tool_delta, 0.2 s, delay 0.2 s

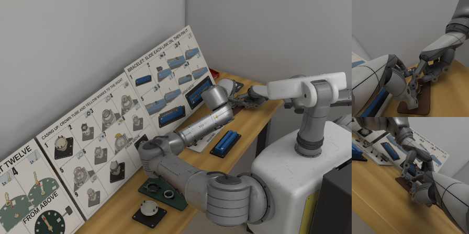R 281 1127 1595, -40 91 13, -86 -42 30, 0, tips 27 85 102, 32 123 129, 5 44 70, -11 41 63. L 221 1085 1612, 25 88 42, -21 47 -86, 28, tips 14 -19 123, 17 -79 123, 7 -47 80, -11 -44 72. Base. Camera 1120, 0 59 81, 100 0 0

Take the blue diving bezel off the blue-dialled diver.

R499504500506499500500t500501500i497464507m500500499r500500500 L498510501497499500497t501495498i500496500m501500500r501500500 B500500500
